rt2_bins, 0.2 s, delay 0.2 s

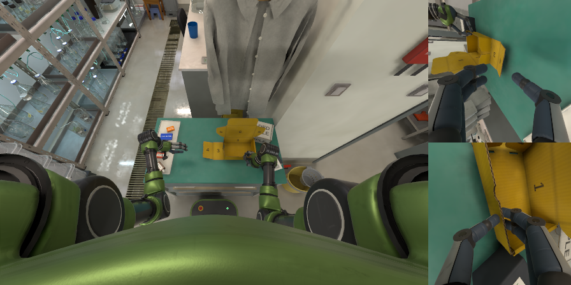R 438 -217 67, 48 26 -84, 88 -14 46, 0, tips 0 -7 144, 12 8 146, -12 9 146. L 463 198 136, 9 -82 -57, -6 57 -82, 42, tips 0 30 145, 12 -29 147, -12 -29 147. Base. Head 0 63. Camera 96 0 967, 45 0 -89, 0 -100 0

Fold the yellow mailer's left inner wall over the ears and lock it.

0 128 132 128 128 128 128 255 128 128 128 128 128 128 128 128 128 128 128 128 128 128 128 170 128 128 128 128 128 128 128 128 128 128 128 128 128 128
